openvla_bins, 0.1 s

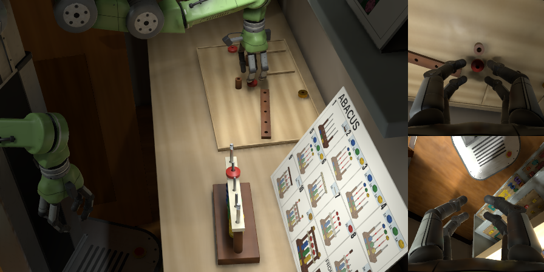R -302 182 1230, 4 75 66, 69 -50 52, 30, tips 18 -23 146, 18 23 147, -18 23 147, -18 -23 147. L 143 -187 1603, 3 76 65, -27 -62 73, 36, tips 18 26 147, 18 -26 147, -18 -25 147, -18 25 147. Base. Camera 982, -4 -75 -66

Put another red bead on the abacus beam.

128 128 128 128 128 128 61 128 128 128 128 128 128 128 128 128 128 128 128 128 128 128 128 128 128 73 128 128 128 128 128 128 128 128 128 128 128 128 128 128 128
